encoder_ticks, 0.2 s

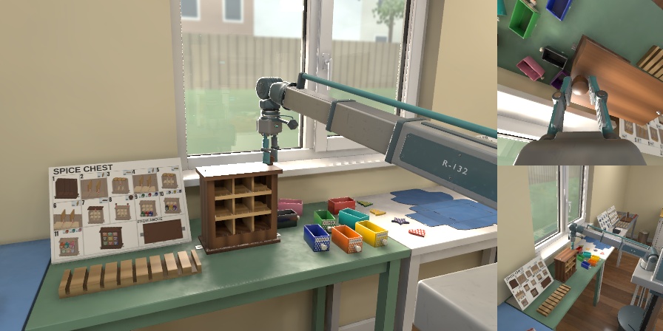R joints -17 103 164 164 0 -103 167, 785 224 1081, 0 -1 -100, -49 87 -1, 28. Torso joints 640. Base. Camera -250 652 1318, 92 -31 -23, -32 -95 0
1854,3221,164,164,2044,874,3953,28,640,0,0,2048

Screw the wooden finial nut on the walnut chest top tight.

1853,3221,165,165,2044,874,3969,18,640,0,0,2048
